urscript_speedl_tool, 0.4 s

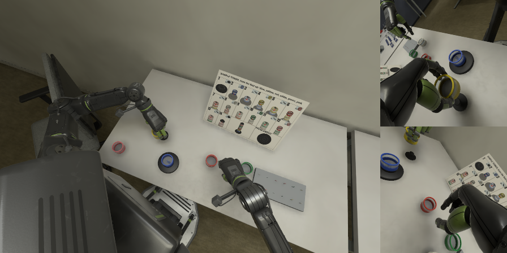R 133 725 142, -3 99 10, -27 -10 96, 11, tips 15 29 124, 15 66 126, 6 44 74, -10 40 66, -22 39 59. L -159 747 334, 0 100 1, -68 -1 73, 50, tips 15 -15 124, 24 -80 125, 6 -81 125, -10 -42 56, -22 -41 51. Base. Camera 877, 0 90 44, 100 0 0

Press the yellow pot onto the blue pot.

speedl(in_tool([-0.207, -0.134, 0.003, 0.06, -0.03, 0.42]), a=5) # right
rq_move(227) # right
set_thumb([0.000, 0.000, 0.000]) # right
set_index([0.000, 0.000, 0.000]) # right
set_middle([0.000, 0.000, 0.000]) # right
set_ring([0.000, 0.000, 0.000]) # right
set_little([0.000, 0.000, 0.000]) # right
speedl(in_tool([0.077, -0.204, -0.030, 0.00, -0.01, 0.48]), a=5) # left
rq_move(162) # left
set_thumb([0.002, -0.022, -0.011]) # left
set_index([0.000, 0.009, -0.003]) # left
set_middle([0.000, 0.010, -0.003]) # left
set_ring([0.000, 0.000, 0.000]) # left
set_little([0.000, 0.000, 0.000]) # left
set_base([0.000, 0.000, 0.000])
